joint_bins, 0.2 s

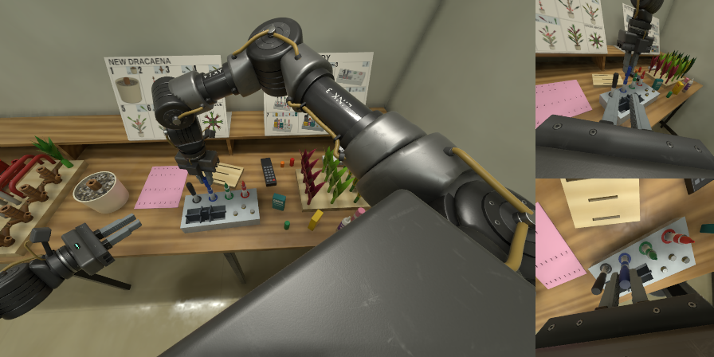R joints 100 6 -113 84 -69 13 28, 552 -71 153, -1 0 -100, -64 -77 0, 18. L joints 63 61 -98 118 4 10 -119, 486 144 196, 34 -92 -21, -94 -35 0, 19. Torso joints 709. Base. Head -32 52. Camera 114 -40 658, 52 -33 -79, -53 -85 0

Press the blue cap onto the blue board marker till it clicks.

124 128 127 127 130 125 127 0 128 128 128 128 128 128 128 43 128 128 128 128 128 128
